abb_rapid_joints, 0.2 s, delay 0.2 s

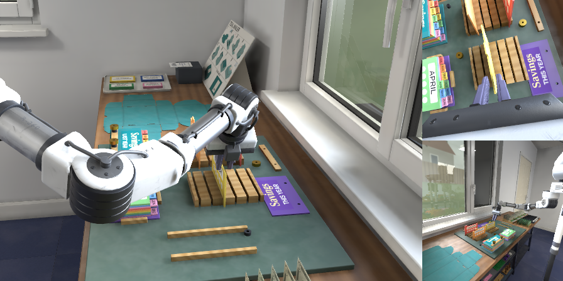R joints 47 69 -84 96 91 -75 -43, 764 132 120, 0 50 -86, 100 -1 -1, 16. Torso joints 671. Base. Camera 540 -859 627, 17 90 -40, 98 -18 2
MoveAbsJ [46.6,69.5,-84.4,96.4,90.7,-75.4,-43.2], vmax, fine, tool0;
g_MoveTo 16.5;
Set_torso [670.9];
Set_base [0.0,0.0,0.0];

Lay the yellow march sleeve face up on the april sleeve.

MoveAbsJ [46.8,67.9,-86.9,95.3,89.0,-73.1,-44.7], vmax, fine, tool0;
